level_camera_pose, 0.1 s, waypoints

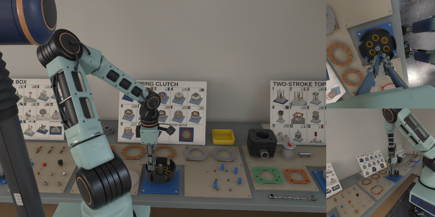R -57 741 946, 0 100 0, -6 0 -100, 12. Base. Camera 824, -1 47 88, 100 2 0
R486685487500600500494500400012 B500500500

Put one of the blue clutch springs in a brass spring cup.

R486686487500600501495501400007
